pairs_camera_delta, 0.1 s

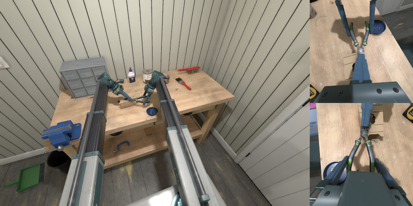R -88 -26 1023, -44 68 58, -10 -68 72, 80. L -200 -36 999, 60 54 59, 9 69 -72, 0. Camera 1619, 0 -73 -68

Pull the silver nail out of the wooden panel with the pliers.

R: position x=+6 y=+0 z=+1 rotation rx=+0.0 ry=+0.1 rz=-0.1 | L: position x=+0 y=+1 z=+1 rotation rx=-0.1 ry=-0.2 rz=+0.3
